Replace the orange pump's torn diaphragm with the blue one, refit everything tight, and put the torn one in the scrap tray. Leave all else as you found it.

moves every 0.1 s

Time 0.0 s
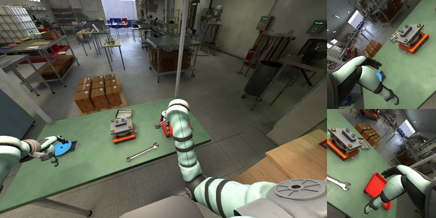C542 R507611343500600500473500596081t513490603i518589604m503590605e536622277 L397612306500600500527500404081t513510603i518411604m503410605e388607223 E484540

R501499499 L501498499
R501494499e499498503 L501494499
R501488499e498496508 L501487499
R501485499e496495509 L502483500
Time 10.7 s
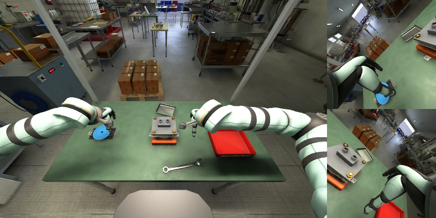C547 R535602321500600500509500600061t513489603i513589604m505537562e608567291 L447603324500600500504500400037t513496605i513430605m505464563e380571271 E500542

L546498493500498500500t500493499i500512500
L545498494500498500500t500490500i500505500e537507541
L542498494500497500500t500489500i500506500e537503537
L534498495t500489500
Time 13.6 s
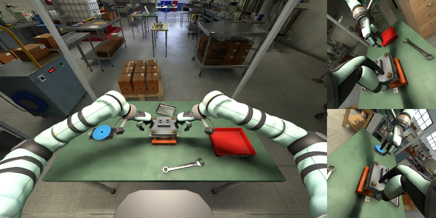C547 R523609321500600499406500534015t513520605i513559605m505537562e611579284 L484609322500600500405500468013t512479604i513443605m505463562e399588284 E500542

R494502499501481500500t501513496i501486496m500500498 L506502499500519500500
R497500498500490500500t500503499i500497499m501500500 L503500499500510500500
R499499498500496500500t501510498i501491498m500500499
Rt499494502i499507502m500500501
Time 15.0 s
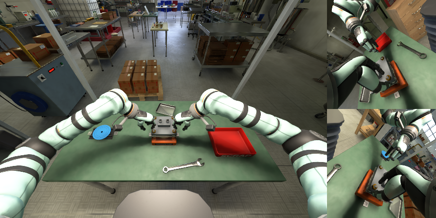C547 R522610321500600500402500520013t512521605i513557605m505537562e608580286 L485610322500600500402500482013t512479604i513443605m505463562e401588286 E500542

R489514506500489500500 L511514506500513500500
R488517507500487500500 L512517508500514500500
R489517507500487500500 L510517507501513500500
R493514503 L506514503501508500500
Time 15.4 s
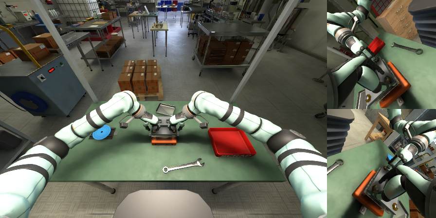C547 R516618325500600499400500502014t512520605i513558605m505537562e601584288 L490618325500600500400500502014t512480604i513442605m505463562e408592288 E500542

R497510499501498500500 L502510500
R500506498 L500506498
R500504498 L500504498
R500502499 L500502499
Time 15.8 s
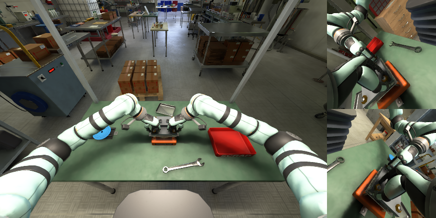C547 R516621325500600500400500501014t512520605i513557605m505537562e600586288 L490621325500600500400500503014t512480604i513442605m505463562e409594288 E500542

Ri500501500
hold
Li499500501
hold
Ri499502501
hold
Li500499500
Rt500503500i500499500 Lt500498501i500504500
R500500500t500505500i500495500 L499499500500499501500t500496501i500506500
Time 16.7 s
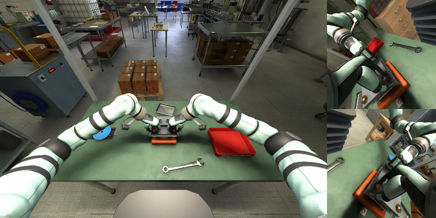C547 R516621325499600500400499501014t512521605i512557605m505536562e600586289 L490621325501600500400501503014t512479604i513442606m505463562e409594288 E500542

R500499500t500505500 L499499500500498501500t500496500
R500499500t500505500i500495500 L499499500t500494500i500506500
Rt500501500i500498500 Lt501497499i501504499
Rt501504499i501495499 L499499500500500500500t501493498i502509497m500500499
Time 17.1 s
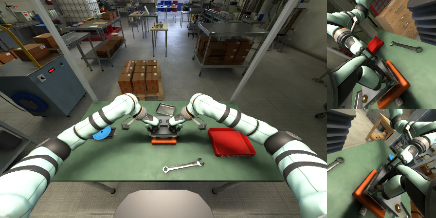C547 R516620325499600500400499501007t513525605i513554606m505536562e600586288 L490621325500600500400500501007t513474605i513446606m505463562e409593288 E500542

Rt501510497i502490497m500500498 Lt501489496i502514495m500500497
Rt502515495i503484494m500500497 L499499499t501486495i502517493
R500499499500499500500 L499498499500498500500m500500497
R500499499500492500500t501515495i502485495m500500497 L499498499500491500500i503517494m500500497
